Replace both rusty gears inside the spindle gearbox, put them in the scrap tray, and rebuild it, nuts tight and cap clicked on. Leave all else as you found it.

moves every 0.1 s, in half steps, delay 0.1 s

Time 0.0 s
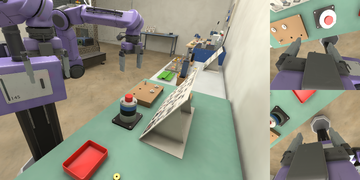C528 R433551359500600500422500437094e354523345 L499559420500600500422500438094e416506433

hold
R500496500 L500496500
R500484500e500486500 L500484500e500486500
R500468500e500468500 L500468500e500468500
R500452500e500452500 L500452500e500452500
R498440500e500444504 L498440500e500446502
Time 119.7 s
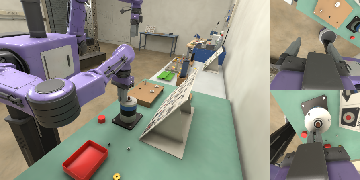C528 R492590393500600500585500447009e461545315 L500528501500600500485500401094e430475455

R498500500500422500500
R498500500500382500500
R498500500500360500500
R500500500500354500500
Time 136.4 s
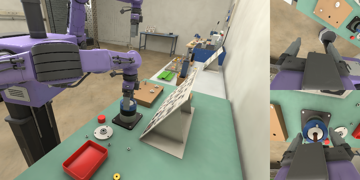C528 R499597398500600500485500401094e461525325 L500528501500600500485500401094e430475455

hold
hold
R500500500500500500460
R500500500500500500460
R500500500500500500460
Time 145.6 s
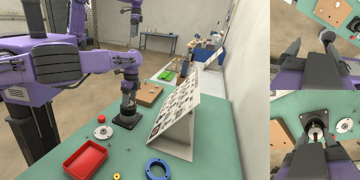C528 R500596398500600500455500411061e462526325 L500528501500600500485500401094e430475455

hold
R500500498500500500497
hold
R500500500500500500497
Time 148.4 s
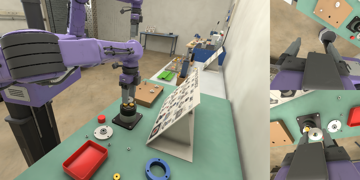C528 R499585385500600501455501411051e455520314 L500528501500600500485500401094e430475455

R492584408
R494596418
R493606432
R495608444
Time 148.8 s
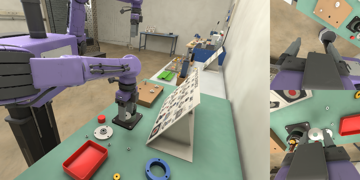C528 R498597368500600501455500411051e449525302 L500528501500600500485500401094e430475455

R495604466
R498592482
R498572494
R500550500
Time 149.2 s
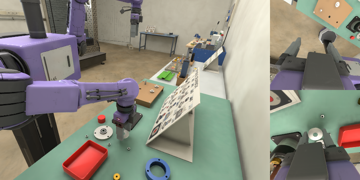C528 R497614361500600500455500411051e449533298 L500528501500600500485500401094e430475455

R500528500
R500512500
hold
hold
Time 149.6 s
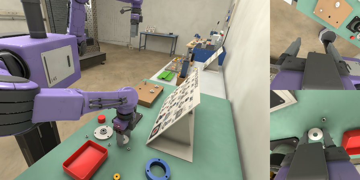C528 R497621361500600500455500411051e450536298 L500528501500600500485500401094e430475455

R500500500500500500510
hold
hold
hold
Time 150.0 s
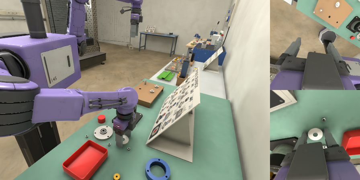C528 R497621361500600500455500411061e450536298 L500528501500600500485500401094e430475455

R500494500
R500468500
R500434502500500500483e490476494
R502398512500498500500
R500378522500496500500
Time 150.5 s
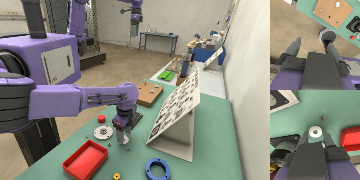C528 R498615361500600500455500411044e449534298 L500528501500600500485500401094e430475455

R501368538500490500500
R503370552498486500500
R503380570498484500500
R504394586500480500500
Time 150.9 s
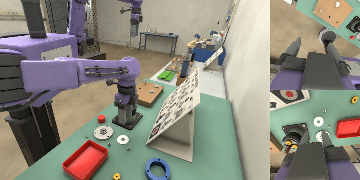C528 R498593367501600500460500408044e448525300 L500528501500600500485500401094e430475455

R506422606500474502500
R506452622500470502500
R505482624500470500500
R506500612500474500500
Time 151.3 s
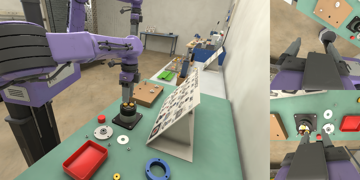C528 R499580386500600499475499403044e453517313 L500528501500600500485500401094e430475455

R503518574502482500500
R501528538
R502526510
hold
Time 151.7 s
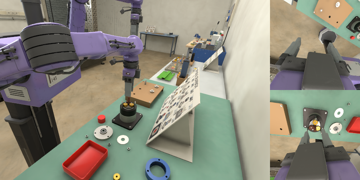C528 R499583398499600500485500401044e459517325 L500528502500600500485500401094e430475455

hold
hold
hold
hold
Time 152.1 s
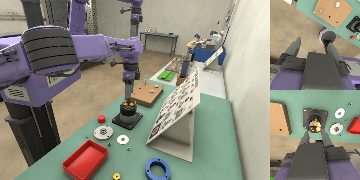C528 R499584398500600500485500401044e459519325 L500528501500600500485500401094e430475455

hold
hold
hold
hold
R500518502500500500482
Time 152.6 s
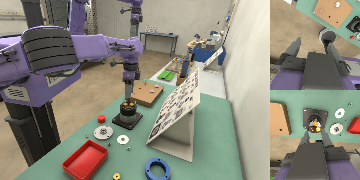C528 R499584398500600500485500401044e459519325 L500528501500600500485500401094e430475455

R500534500
R498542500
R500536500
R500522500
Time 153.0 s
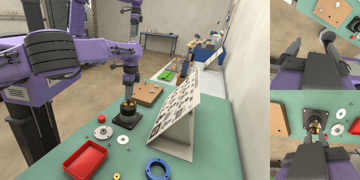C528 R499587398500600500485500401026e460521325 L500528501500600500485500401094e430475455

hold
R500504500
hold
R500500500500500500474
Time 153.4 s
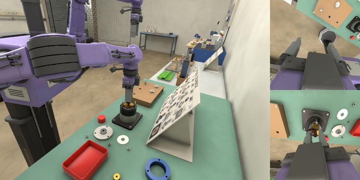C528 R499591398500600500485500401026e461522325 L500528501500600500485500401094e430475455

hold
hold
hold
R500490500
R500472500
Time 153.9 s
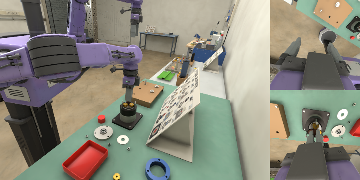C528 R499591398500600500484500401010e461522325 L500528501500600500485500401094e430475455

R500458500
R500454500
R498460498
R498470500
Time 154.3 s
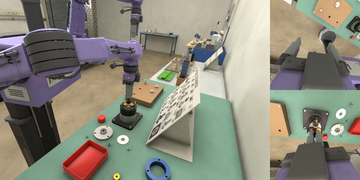C528 R499585398500600500485500401010e460519325 L500528501500600500485500401094e430475455

R500480500
R500488500
hold
hold
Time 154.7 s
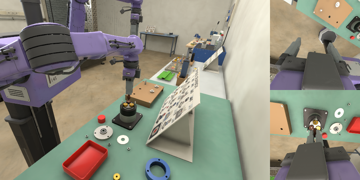C528 R499582398500600500485500401010e459517325 L500528501500600500485500401094e430475455

hold
R488500476500504500500
R475502449500508500500
R460506417500514500500
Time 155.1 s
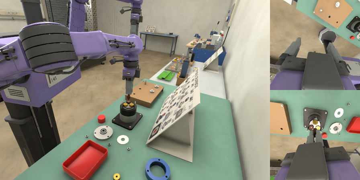C528 R499581397500600500484500401010e458517324 L500528501500600500485500401094e430475455

R450512399500516500500
R446520389500518500500
R444526389498518500500
R444532391498518502500e432524403
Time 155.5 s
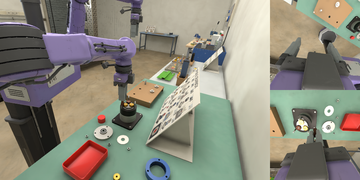C528 R492583382501600501476501403010e451517308 L500528501500600500485500401094e430475455

R444534391498518502500
R444534389498518502500
R444534389498518502500
R444534389500518502500
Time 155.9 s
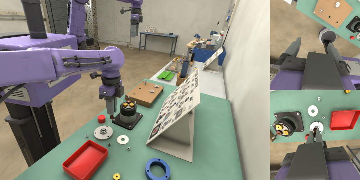C528 R482589363501600500465500406010e439522292 L500528501500600500485500401094e430475455

R444534391500518502500
R446534391498518500500
R446534393498518500500
R452530403498516500500
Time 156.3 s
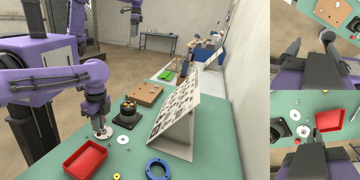C528 R473594344500600501456501410010e421528279 L500528501500600500485500401094e430475455

R458526417498514502500
R467520437498510502500
R479514456498508502500
R489508474
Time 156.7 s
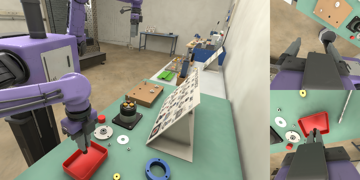C528 R466599329501600501448501415010e404537273 L500528501500600500485500401094e430475455

hold
hold
hold
hold
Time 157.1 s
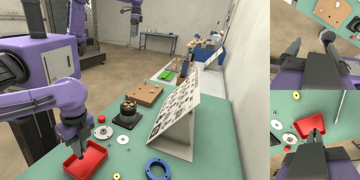C528 R464600326500600500446500416010e400539273 L500528501500600500485500401094e430475455

R496524498
R492548496
R492562498
R494556498
R498544500
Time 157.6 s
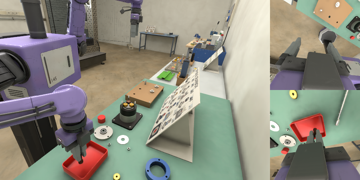C528 R463606326500600500446500416010e400540272 L500528501500600500485500401094e430475455

R500532500
hold
R500508500
hold
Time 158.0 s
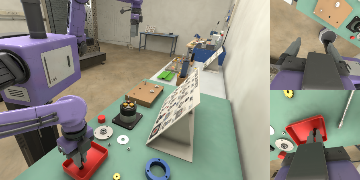C528 R463613326500600500446500416010e401541272 L500528501500600500485500401094e430475455

hold
R500500500500500500516
hold
hold
hold
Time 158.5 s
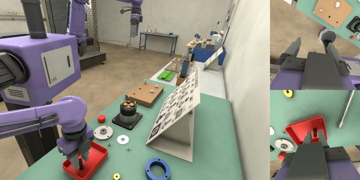C528 R463613326500600500446500416026e401541272 L500528501500600500485500401094e430475455

R500496502
R502472504
R506444512500504500500
R519430540500514500500
R533432573500526500506e580450518
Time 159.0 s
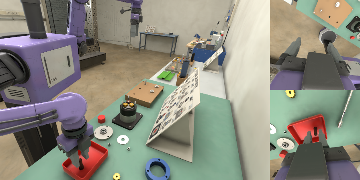C528 R464609326500600500446500416026e401540273 L500528501500600500485500401094e430475455

R546442599500534500500e611442530
R552452611500538500500
R554458617502540500500
R554460619502542500500
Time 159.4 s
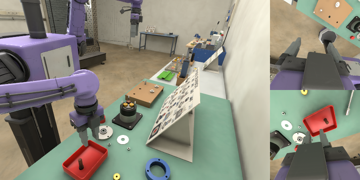C528 R470598340500600499432499427032e417531277 L500528501500600500485500401094e430475455

R552460619502542500500
R554460619502542500500
R554460619502540498500
R556462619502540498500
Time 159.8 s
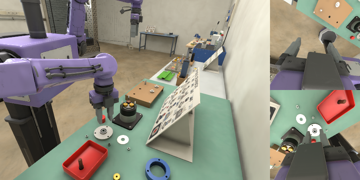C528 R479591360499600499416499445032e437524290 L500528501500600500485500401094e430475455

R554466621502542498500
R556472621502542498500
R556478621502542498500
R556486619502542498500
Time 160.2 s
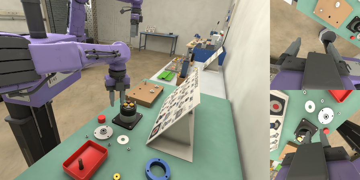C528 R488585380500600499406499467032e451520307 L500528501500600500485500401094e430475455

R550498609502538498500
R544510593502534498500
R529522561502522498500
R515528530
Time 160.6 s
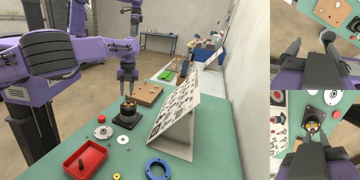C528 R497584399500600499401499489032e460520325 L500528501500600500485500401094e430475455

R506524508
hold
hold
hold
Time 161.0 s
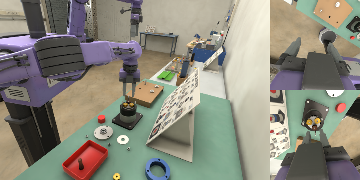C528 R499588403500600500400500494032e462523329 L500528501500600500485500401094e430475455

hold
hold
hold
hold
hold
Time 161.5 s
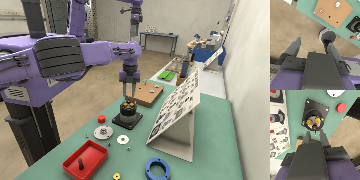C528 R499588403500600500400500494032e462523328 L500528501500600500485500401094e430475455

R500524500
R500548500
R500560498e512538502
R502550498
R500530498
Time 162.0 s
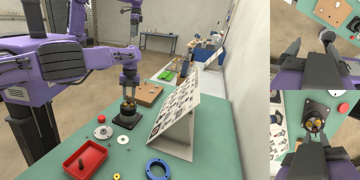C528 R499594403500600500400500494032e463526328 L500528501500600500485500401094e430475455

R500514500
hold
hold
hold
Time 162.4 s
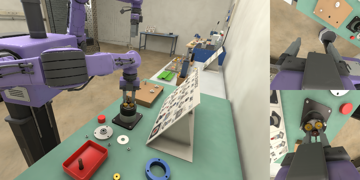C528 R499598403500600500400500494032e463529328 L500528501500600500485500401094e430475455

R500500500500500500468
hold
hold
hold
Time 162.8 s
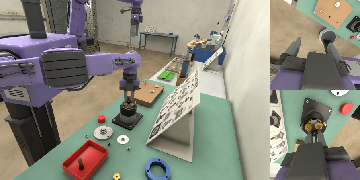C528 R499598403500600500400500494020e463529328 L500528501500600500485500401094e430475455

R498490500
R500472500
R500458500
R500454498
R500460498
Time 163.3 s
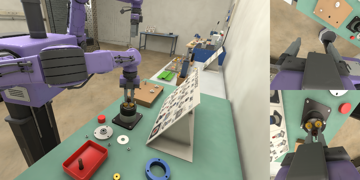C528 R499595403500600500400500494020e463527328 L500528501500600500485500401094e430475455

R500468500
R500480500
hold
R498496500
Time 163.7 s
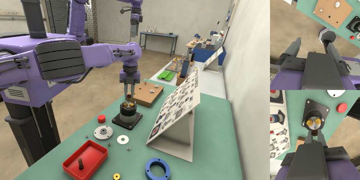C528 R499589403500600500400500494020e462524328 L500528501500600500485500401094e430475455

hold
hold
R500500500
R498500496
R489500474500494500500
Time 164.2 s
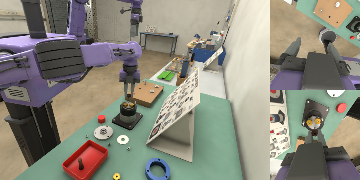C528 R499588403500600500400500494020e462524328 L500528501500600500485500401094e430475455

R475500445500488500500
R460502413500480502500
R450506393500474502500
R444516383500472502500
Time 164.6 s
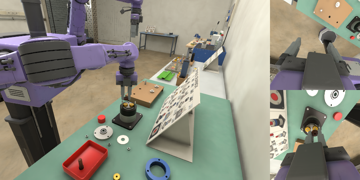C528 R495588394501600500401501486020e459523320 L500528501500600500485500401094e430475455

R442526381498472502500
R442536383498472502500
R444540385498472502500
R444542385498472502500
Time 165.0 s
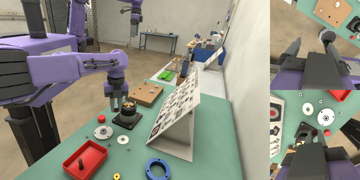C528 R485593373500600500405500470020e449524302 L500528501500600500485500401094e430475455

R444544385498472500500
R444544385500472500500
R446542389500474500500
R450538399498476502500
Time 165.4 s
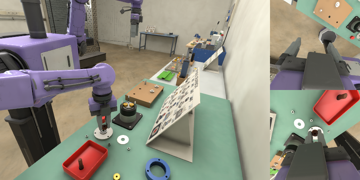C528 R476600354501600501411501455020e434527286 L500528501500600500485500401094e430475455

R458534411498480502500
R467526431498484502500
R477520452498488500500
R487510472
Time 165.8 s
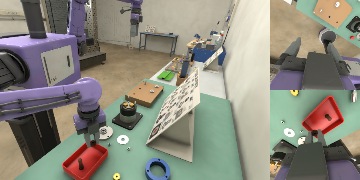C528 R469606339500600501416500445020e418533277 L500528501500600500485500401094e430475455

hold
hold
hold
R500526498
R498550498e506520498
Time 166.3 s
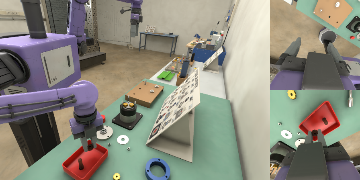C528 R468607337500600500418500443020e414534276 L500528501500600500485500401094e430475455

R498562498
R500556498
R500544498
R500532500
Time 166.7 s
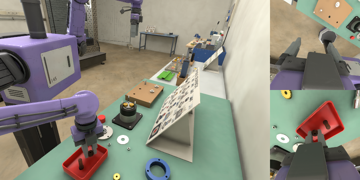C528 R468614337500600500418500443020e415537276 L500528501500600500485500401094e430475455

R498518502
hold
hold
hold
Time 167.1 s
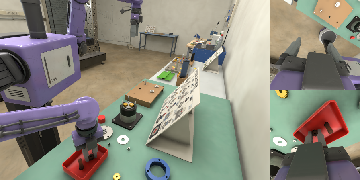C528 R468620337500600500418500443020e417538276 L500528501500600500485500401094e430475455

R500502500500500500512
hold
hold
hold
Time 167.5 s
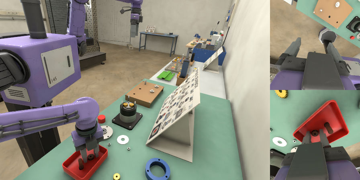C528 R468620337500600500418500443032e417538276 L500528501500600500485500401094e430475455

R500482500
R500454500
R500418500
R500390500
R518388488500502500512
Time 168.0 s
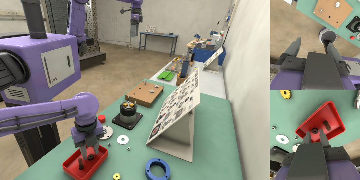C528 R468614337500600500418500443032e415536275 L500528501500600500485500401094e430475455

R549410469500504502500
R581442450500508502500
R603472436500510502500
R609498432500512500500
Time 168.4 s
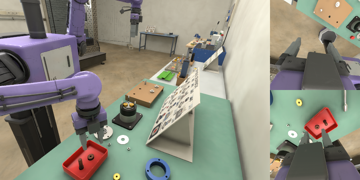C528 R474598333500600500417500445044e413532276 L500528501500600500485500401094e430475455

R605524434500510500500e550500517
R583548448500508498500e548516515
R549572469
R520578486
